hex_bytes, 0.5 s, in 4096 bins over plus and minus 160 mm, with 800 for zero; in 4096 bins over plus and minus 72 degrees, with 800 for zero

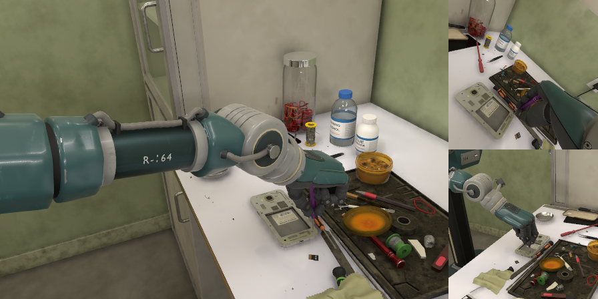R 108 384 480, 9 99 11, 84 -13 53, 0, tips 15 41 124, 24 56 126, 6 54 125, -10 41 62, -21 40 56. Camera 447, -4 49 87, 100 8 0

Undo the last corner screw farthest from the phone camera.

8298057FD7D279CB22FF1800800800800800800800800800800800800800800800
